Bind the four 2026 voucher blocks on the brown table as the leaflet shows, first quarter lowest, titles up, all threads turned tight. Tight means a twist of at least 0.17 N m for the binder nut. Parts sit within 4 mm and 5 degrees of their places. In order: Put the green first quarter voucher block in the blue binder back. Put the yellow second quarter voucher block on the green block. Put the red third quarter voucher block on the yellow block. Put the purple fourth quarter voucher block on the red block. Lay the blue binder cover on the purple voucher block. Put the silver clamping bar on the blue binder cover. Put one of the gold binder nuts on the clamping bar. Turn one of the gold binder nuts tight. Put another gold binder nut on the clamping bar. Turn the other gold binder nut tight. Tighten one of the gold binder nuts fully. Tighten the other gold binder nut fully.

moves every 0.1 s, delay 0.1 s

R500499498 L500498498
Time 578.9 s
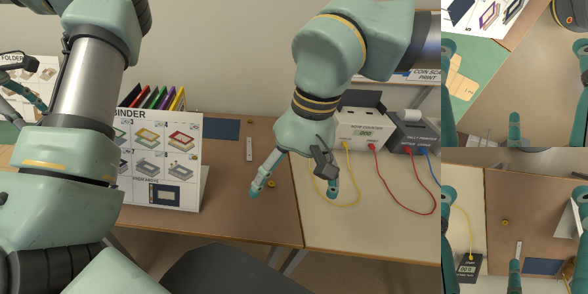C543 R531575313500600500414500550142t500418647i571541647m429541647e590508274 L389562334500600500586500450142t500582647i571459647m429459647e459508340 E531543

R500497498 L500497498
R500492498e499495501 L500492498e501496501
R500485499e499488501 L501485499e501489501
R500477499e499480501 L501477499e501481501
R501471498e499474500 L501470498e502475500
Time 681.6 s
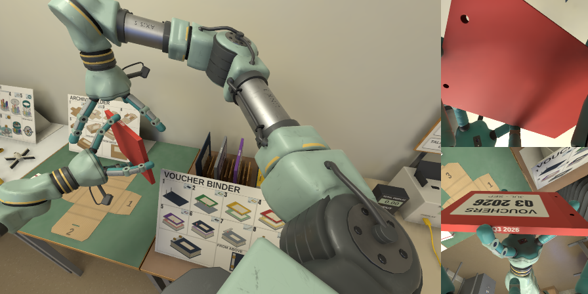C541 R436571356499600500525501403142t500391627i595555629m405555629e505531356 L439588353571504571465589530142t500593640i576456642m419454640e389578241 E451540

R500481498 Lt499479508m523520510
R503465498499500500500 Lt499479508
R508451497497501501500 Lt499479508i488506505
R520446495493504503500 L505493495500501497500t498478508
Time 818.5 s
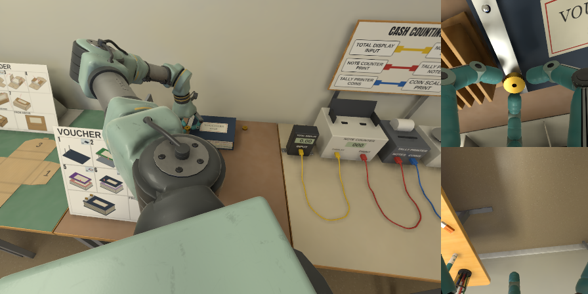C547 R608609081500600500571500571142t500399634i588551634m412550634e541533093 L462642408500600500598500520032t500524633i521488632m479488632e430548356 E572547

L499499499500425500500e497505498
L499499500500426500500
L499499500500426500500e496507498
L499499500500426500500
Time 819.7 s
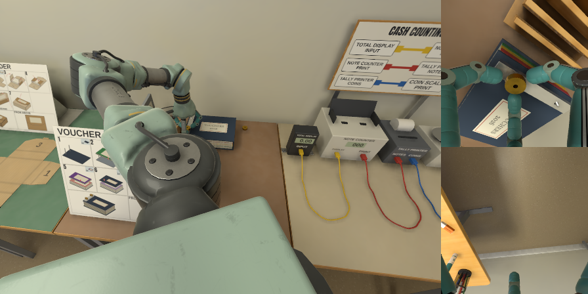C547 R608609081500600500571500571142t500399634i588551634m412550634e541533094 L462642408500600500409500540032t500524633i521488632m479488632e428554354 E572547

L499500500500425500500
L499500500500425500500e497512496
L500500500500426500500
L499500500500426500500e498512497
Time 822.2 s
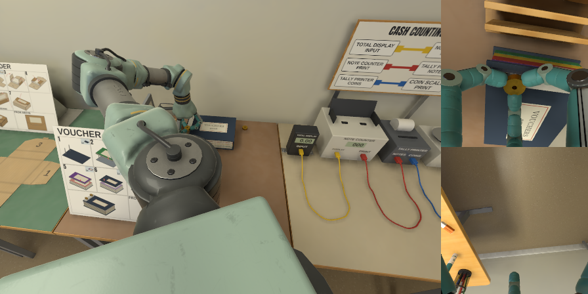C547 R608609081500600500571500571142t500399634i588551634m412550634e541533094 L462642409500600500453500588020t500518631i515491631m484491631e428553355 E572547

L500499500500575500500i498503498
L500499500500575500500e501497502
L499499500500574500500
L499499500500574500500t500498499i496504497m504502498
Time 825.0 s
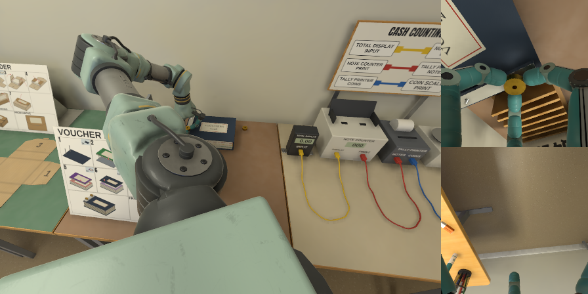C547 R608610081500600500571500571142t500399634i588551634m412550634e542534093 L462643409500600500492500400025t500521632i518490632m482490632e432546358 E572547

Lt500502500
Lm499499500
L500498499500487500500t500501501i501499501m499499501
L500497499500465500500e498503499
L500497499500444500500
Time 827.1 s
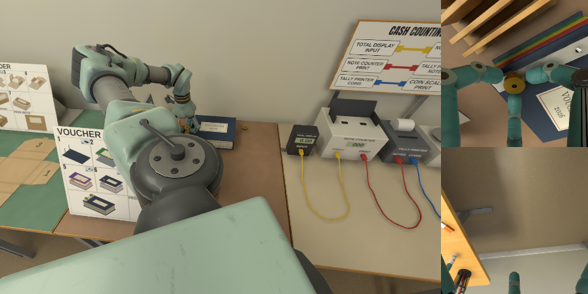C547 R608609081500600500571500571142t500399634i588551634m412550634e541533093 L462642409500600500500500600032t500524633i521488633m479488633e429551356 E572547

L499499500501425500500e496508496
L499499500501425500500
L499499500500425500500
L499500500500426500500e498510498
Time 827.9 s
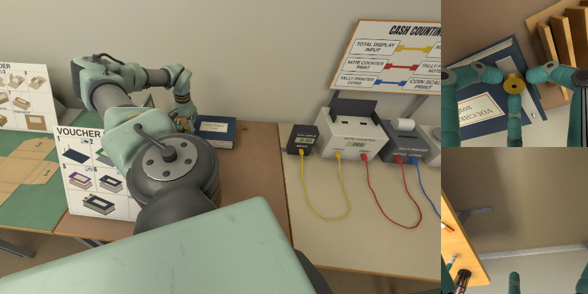C547 R608609081500600500571500571142t500399634i588551634m412550634e541533093 L462642409499600500401499489032t500524633i521488633m479488633e427556354 E572547

L499500500500425500500e497515495
L499500500500438500500
L499500500500460500500
hold
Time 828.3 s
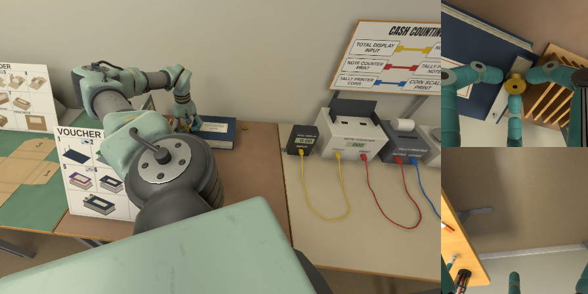C547 R608609081500600500571500571142t500399634i588551634m412550634e541534093 L462642409500600500440500420032t500524633i521488633m479488633e426561353 E572547

hold
hold
hold
Lt500495500i496502500m504502500
Lt500494500i495502500m505502500
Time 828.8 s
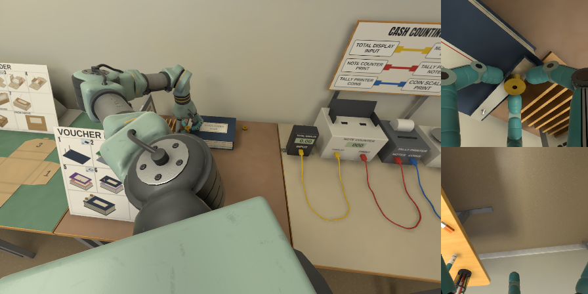C547 R608610081500600500571500571142t500399634i588551634m412550634e541534093 L462643409500600500454500411032t500524633i521488633m479488633e426562353 E572547

Li496502500m505502500
L499500500t500497498i494503497m506503497
Lt500493495i490506493m510506493
Lt500494496i492505494m508505494
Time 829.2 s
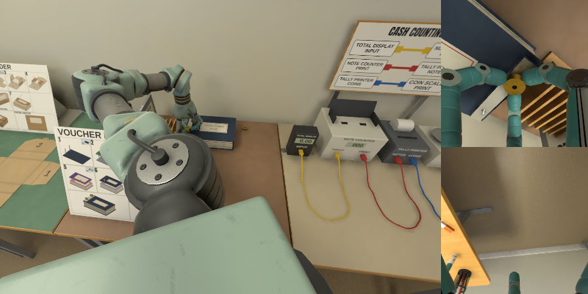C547 R608610081500600500571500571142t500399634i588551634m412550634e541534093 L462643409500600500454500411022t500519633i516490633m484490633e426562353 E572547

L499499500500504500500t500495498i494504497m506504497
L499498500500523500500t500497499i495503498m504503498
L499498500500546500500i496502498
L499499500500564500500t500498499m503502498e502490503
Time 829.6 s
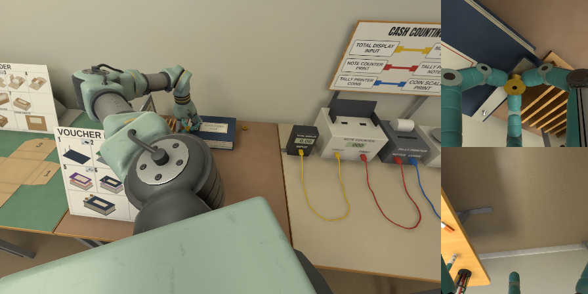C547 R608610081500600500571500571142t500399634i588551634m412550634e541534093 L462643409500600500449500414020t500518632i515491632m484491632e426561353 E572547

L499499500500572500500i498502499m502501499
L499499500500574500500t500499499
L499499500500574500500i499502499m502500499e502489502
L499499500500574500500
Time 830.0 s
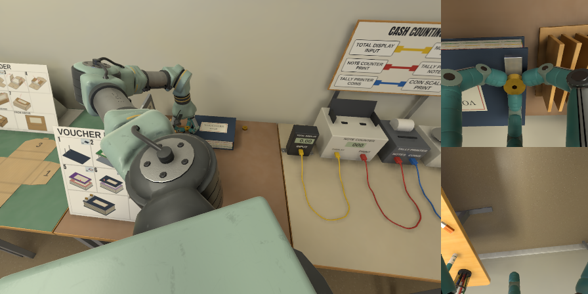C547 R608609081500600500571500571142t500399634i588551634m412550634e541534093 L462643409500600500404500472021t500519632i516490632m484491632e427557354 E572547

L499499499500574500500e501493501
L499499500500575500500
L499499499500575500500i498503498
L499499500500575500500t500498499e503493503
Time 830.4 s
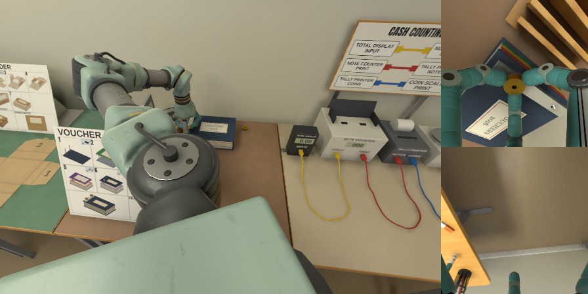C547 R608610081500600500571500571142t500399634i588551634m412550634e541534093 L462643409500600500415500552021t500519632i516490632m484491632e428555355 E572547

L499499500500575500500
L500499500500575500500i497503498m503501498
L500499500500574500500e502494503
L500499500500574500500
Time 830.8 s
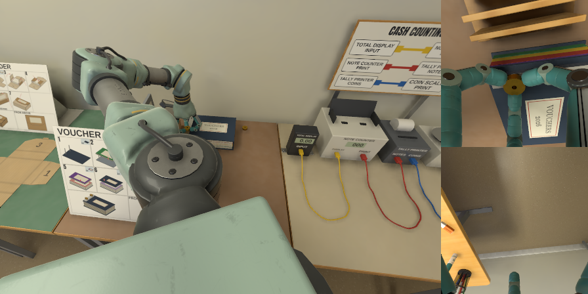C547 R608609081500600500571500571142t500399634i588551634m412550634e541534093 L462643409500600500483500599021t500518632i516491632m484491632e429552356 E572547

L499499500500574500500t500498499e501497501
L499499500500575500500
L499499500500575500500m504501499
L499499500500575500500e502497502
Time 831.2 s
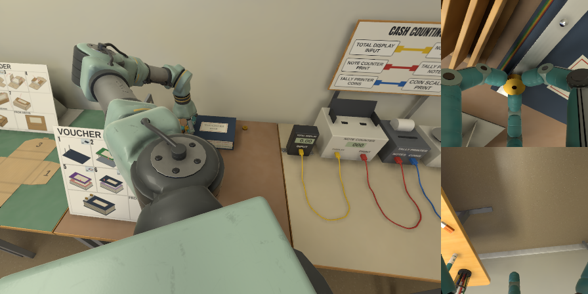C547 R608609081500600500571500571142t500399634i588551634m412550634e541533093 L462643409500600500562500579021t500518632i516491632m484491632e430550356 E572547

L499499499500575500500
L499499500500574500500
L499499500500574500500m503501498e502498502
L499499500500574500500
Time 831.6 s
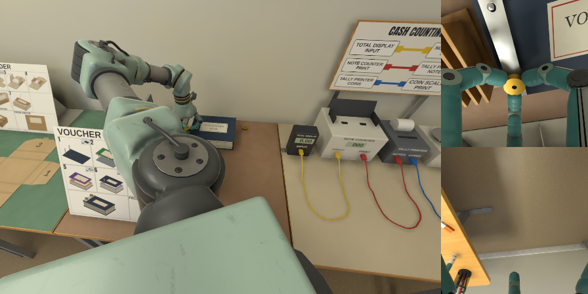C547 R608609081500600500571500571142t500399634i588551634m412550634e541534093 L462643409500600500600500506021t500518632i516491632m484491632e430548357 E572547

L500499500500575500500t500499500i498502499m502500499
L499499500500575500500e502498502
L499500500500575500500m503500499
L499500500500575500500
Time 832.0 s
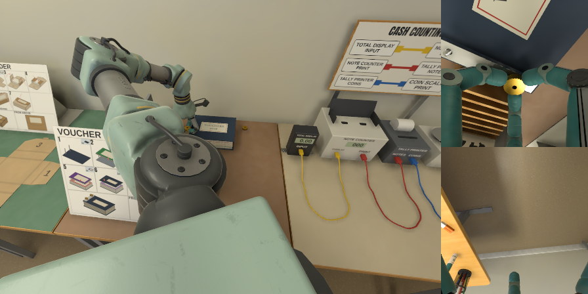C547 R608609081500600500571500571142t500399634i588551634m412550634e541534093 L462643409500600500571500430021t500519632i516491632m484491632e431547357 E572547

L499500499500571500500t500498499e502499502
L500499499500551500500m502500499
L500499499500528500500
L499499500t500499499
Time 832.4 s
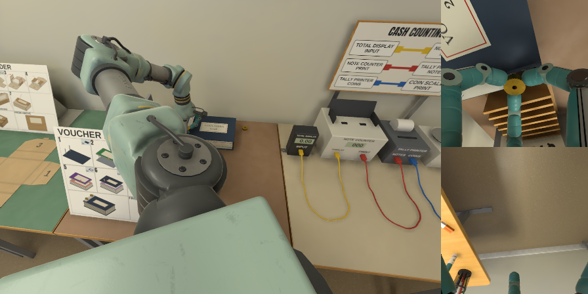C547 R608610082500600500571500571142t500399634i588551634m412550634e541534094 L462643409500600500501500400021t500519632i516491632m484490632e431547357 E572547

L499499500500503500500m502501499
hold
hold
hold
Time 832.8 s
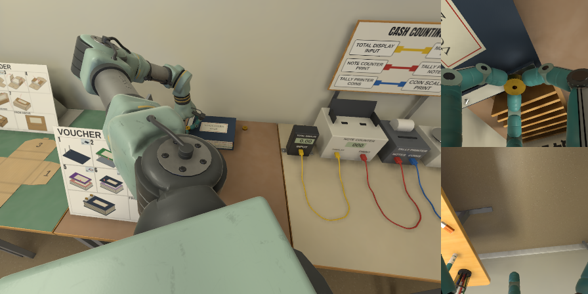C547 R608610081500600500571500571142t500399634i588551634m412550634e541534093 L462643409500600500492500400021t500519632i516491632m484490632e431547357 E572547

Li499501499m501500499
Lt500499500i499500500m501500500
Lt500502500i501499500m499499500
Lt500503500i503499500m497498500
Lt500505500i504498500m496498500
hold
Li503498500
hold
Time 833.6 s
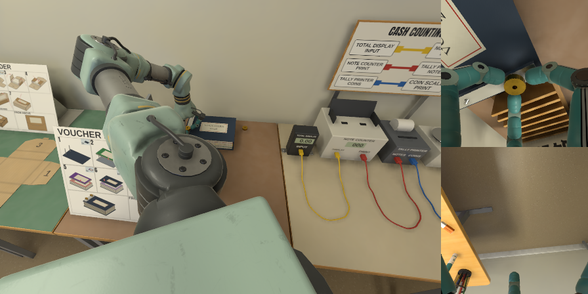C547 R608610081500600500571500571142t500399634i588551634m412550634e541534093 L462643409500600500492500400030t500523632i519489632m480489632e431547357 E572547

L499498499500487500500
L499497499500465500500
L499497500500444500500e498503499
L500498500500432500500
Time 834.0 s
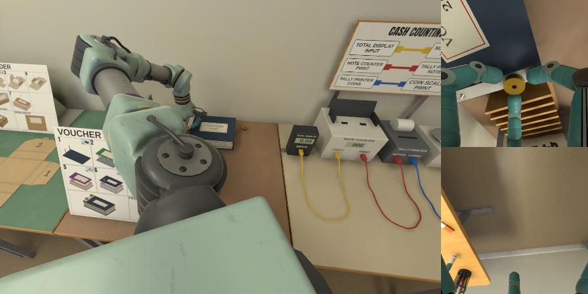C547 R608610081500600500571500571142t500399634i588551634m412550634e541534093 L462643409500600500513500401032t500524632i521488632m480488632e431546357 E572547

L500499500500427500500
L499499500500426500500e498502498
L499499500500425500500
L499499500500425499500e496504497
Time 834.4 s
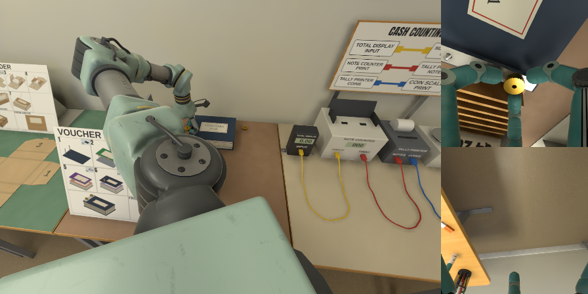C547 R608609081500600500571500571142t500399634i588551634m412550634e541534093 L462642409500600500581500441032t500524632i521488632m479488632e431547357 E572547

L499499499500425499500
L499499499500426500500e496505497
L499499499500426500500
L499499500500426500500
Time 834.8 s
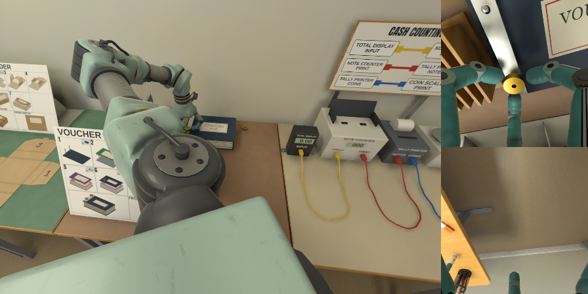C547 R608609081500600500571500571142t500399634i588551634m412550634e541534093 L462642409500600500598500521032t500524632i521488632m479488632e430548357 E572547

L499499500500425500500e496506498
L499499500500425500500
L499499500500425500500
L499499499500426500500e497505499
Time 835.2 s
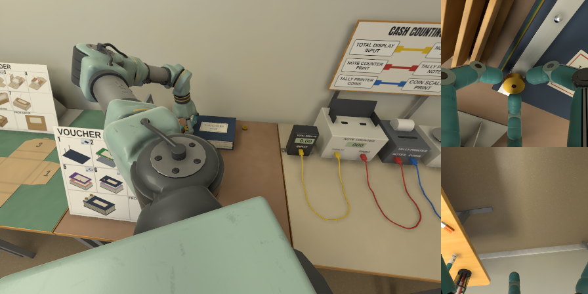C547 R608609081500600500571500571142t500399634i588551634m412550634e541534093 L462642409500600500550500587032t500524632i521488632m479488632e429550356 E572547

L499499499500426500500
Re500500500 L499499499500426500500e496509497
L500499500500425500500
L499499500500425500500
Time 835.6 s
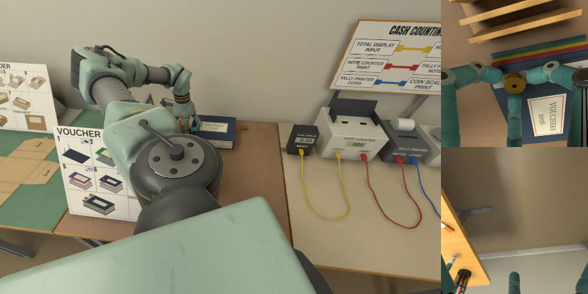C547 R608609081500600500571500571142t500399634i588551634m412550634e541534093 L462642409500600500469500595032t500524632i521488632m479488632e429551355 E572547

L499499500500425500500e498507498
L499499500500426500500
L499499500500426500500e497511497
L499499500500426500500
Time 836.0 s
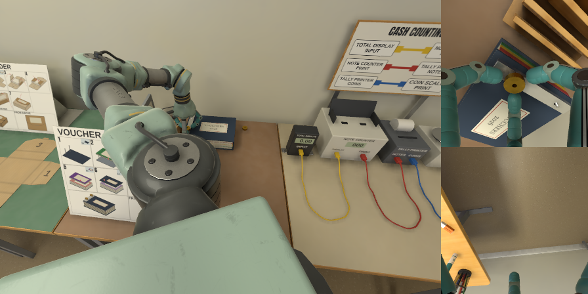C547 R608609081500600500571500571142t500399634i588551634m412550634e541534093 L462642409500600500408500540032t500524632i521488632m479488632e428554355 E572547

L499499499500425500500
L499500500500425500500e497512496
L500500499500426500500
L500501500501426500500
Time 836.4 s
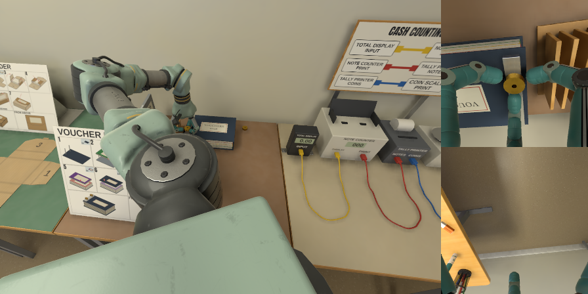C547 R608609081500600500571500571142t500399634i588551634m412550634e541534093 L462642409500600500409500458032t500524632i521488632m479488632e427557354 E572547

L499501500500438500500
L499500500500460500500e499509498
hold
hold
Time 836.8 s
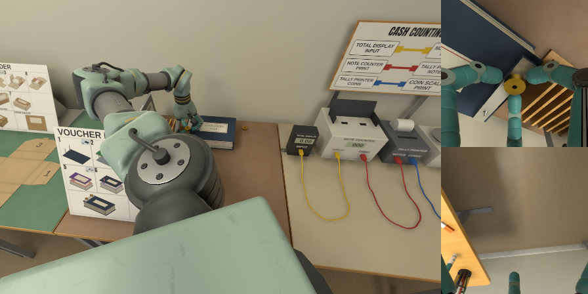C547 R608610081500600500571500571142t500399634i588551634m412550634e541534093 L462643409500600500452500412032t500524632i521488632m479488632e427561353 E572547

hold
hold
L500499499501500499500t500495500i496502500m504502500
L500500499501504499500t500494500
L499500499500523499500i496502500m504502500
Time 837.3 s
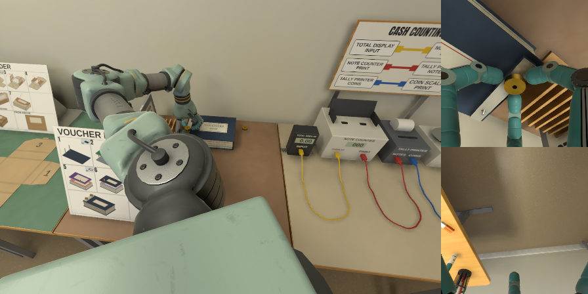C547 R608609081500600500571500571142t500399634i588551634m412550634e541534093 L462643409500600500454500411028t500522632i520489632m481489633e426562353 E572547

L499499500500546500500t500499499i498501499m502501499
L499499500500564500500t500496497i493504495m507504495e502489503
L500499500500572500500t500492495i488507492m512507492
L500499500500574500500t500491494i487508491m513507491
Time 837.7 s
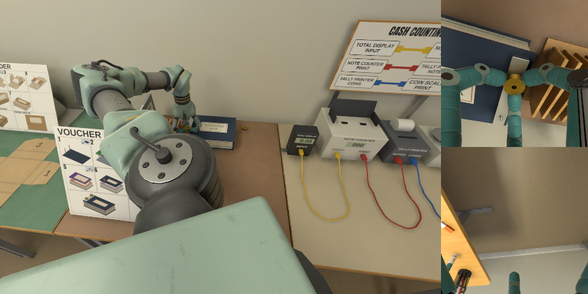C547 R608609081500600500571500571142t500399634i588551634m412550634e541533093 L462643409500600500417501444021t500518631i516491631m484491631e427559353 E572547

L500499500500574500500t500492496i490506494m511506493e504490504
L499499500501574500500t500494496i492505495m510504494
L499499500501574500500t500495497i494505496m508504495e501493501
L499499500501575500500t500496498i495504497m507503496
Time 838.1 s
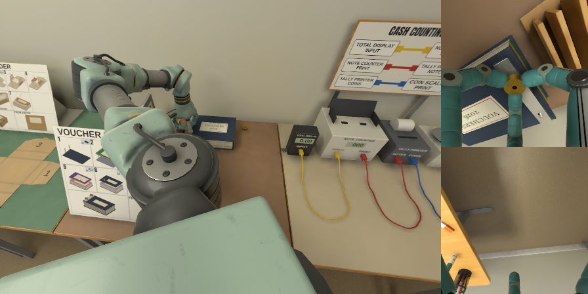C547 R608609081500600500571500571142t500399634i588551634m412550634e541534093 L462643409500600500403500524019t500518631i515491631m485492631e428556354 E572547

L500499500500575500500i496504497m506502497
L499499500500575500500t500497498e502493501
L499499500500574500500i496503498m505502498
L499499499501574500500t500497498i496503498m504502498
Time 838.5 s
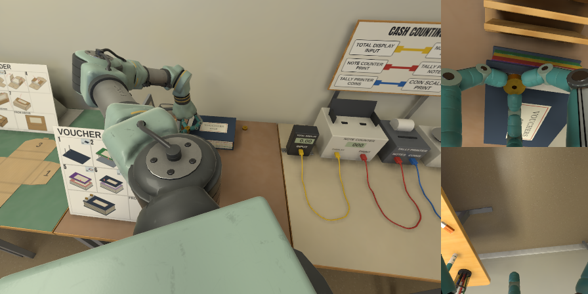C547 R608610081500600500571500571142t500399634i588551634m412550634e541534093 L462643409501600500453500588020t500518631i516491631m485491631e428553355 E572547

L499499499501575500500i497503498e502494503
L499499499501575500500t500497499
L500499500500575501500e502497502
L500499500500574501500
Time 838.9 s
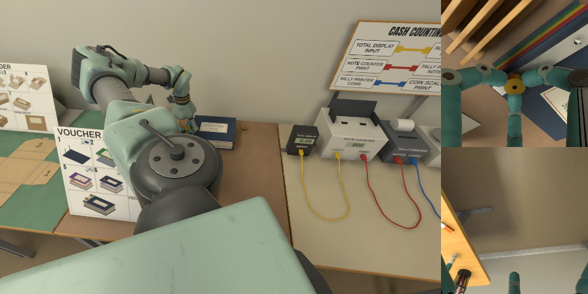C547 R608609082500600500571500571142t500399634i588551634m412550634e541534093 L462643409501600500534499594020t500518631i516491631m484492631e429551356 E572547

L500499500500574500500
L499499500500574500500e502494501
L499499500501575500500t500498498
L499499500501575500500e501497501
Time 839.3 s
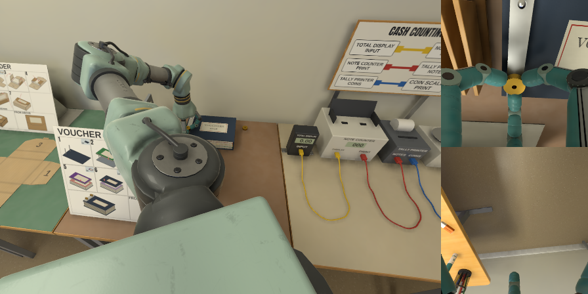C547 R608609081500600500571500571142t500399634i588551634m412550634e541534093 L462643409500600500593500538020t500518632i516491631m484491631e430549356 E572547

L500499500500575500500
L500499500500575500500e502497501
L500499500500575500500t500497498m505502497
L500499500500574500500t500496498i496503497e501500501
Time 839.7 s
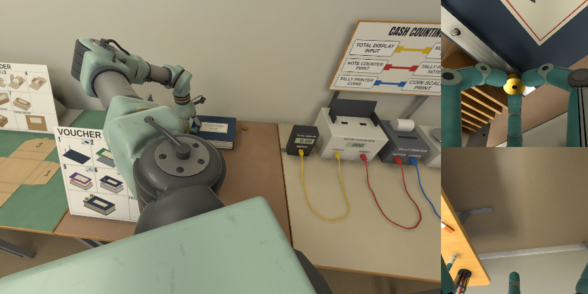C547 R608609081500600500571500571142t500399634i588551634m412550634e542533093 L462643409500600500590500456020t500518631i516491631m484492631e431548357 E572547

L500499499500574500500
L500499499500574500500i496504497
L499499500500571500500
L500499500500552500500i496504498e501500501
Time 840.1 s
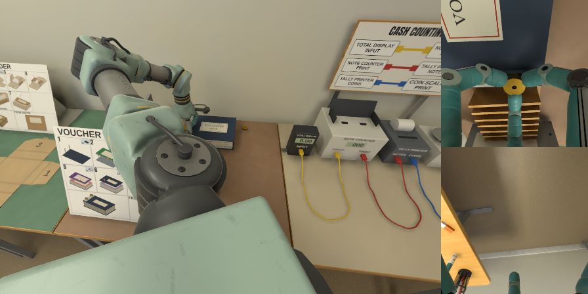C547 R608609081500600500571500571142t500399634i588551634m412550634e542533093 L462643409500600500527500404020t500518631i516491631m484491631e431547357 E572547

hold
hold
L499499499
hold
